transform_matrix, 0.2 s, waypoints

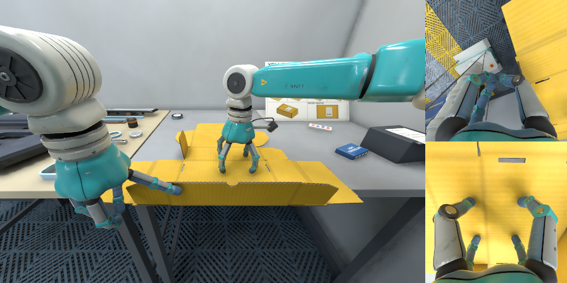R 514 -65 835, -1 1 -100, -71 70 1, 92, tips 0 -53 123, 54 0 123, 0 53 123, -53 0 123. L 326 159 865, 1 -1 -100, 95 31 0, 7, tips 0 10 123, 10 0 123, 0 -10 124, -101 0 104. Base. Head 0 29. Camera 166 0 1088, 88 0 -48, 0 -100 0
right matrix: -0.700 -0.714 -0.006 0.514 -0.714 0.700 0.006 -0.065 0.000 0.008 -1.000 0.835; gripper: 0.092; thumb: 0.000 -0.053 0.123; index: 0.054 0.000 0.123; middle: 0.000 0.053 0.123; ring: -0.053 0.000 0.123
left matrix: -0.313 0.950 0.009 0.326 0.950 0.313 -0.010 0.159 -0.012 0.005 -1.000 0.865; gripper: 0.007; thumb: 0.000 0.010 0.123; index: 0.010 0.000 0.123; middle: 0.000 -0.010 0.124; ring: -0.101 0.000 0.104
base: 0.000 0.000 0.000
head: 0.001 0.500

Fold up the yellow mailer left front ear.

right matrix: -0.697 -0.718 0.001 0.513 -0.718 0.696 0.009 -0.066 -0.008 0.005 -1.000 0.822; index: 0.047 0.000 0.124
left matrix: -0.258 0.966 0.003 0.315 0.966 0.258 -0.010 0.175 -0.011 0.000 -1.000 0.852; index: 0.011 0.000 0.124
head: -0.001 0.500
